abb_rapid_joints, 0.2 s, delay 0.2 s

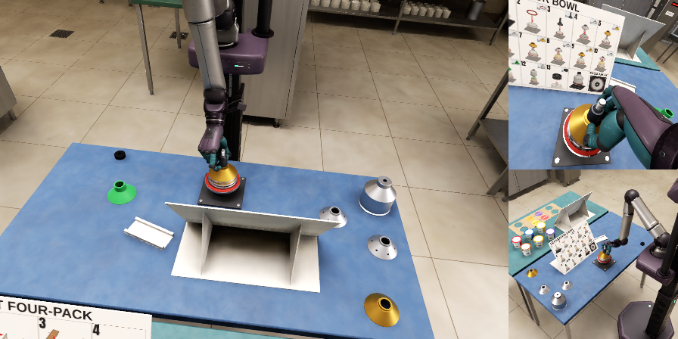R joints 4 57 12 125 6 -43 19, 484 85 122, 12 35 -93, 94 -34 0, 17, tips 17 24 106, 17 70 107, 7 44 67, -10 41 59, -22 40 54. Torso joints 887. Base. Camera 1306 211 893, -73 -2 -68, -9 99 7
MoveAbsJ [4.3,56.7,11.6,124.6,6.2,-43.1,19.3], vmax, fine, tool0;
g_MoveTo 17.2;
Set_thumb [16.5,24.5,106.1];
Set_index [17.0,69.6,106.8];
Set_middle [6.5,43.8,66.6];
Set_ring [-9.9,41.3,59.4];
Set_little [-21.6,40.1,53.8];
Set_torso [886.9];
Set_base [0.0,0.0,0.0];

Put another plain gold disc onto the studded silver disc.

MoveAbsJ [4.1,56.8,11.6,124.6,6.4,-43.1,19.2], vmax, fine, tool0;
g_MoveTo 15.1;
Set_thumb [16.5,25.5,106.1];
Set_index [17.0,68.6,106.8];
Set_middle [6.5,43.8,66.7];
Set_little [-21.3,40.1,53.9];
Set_base [-0.1,0.0,0.0];
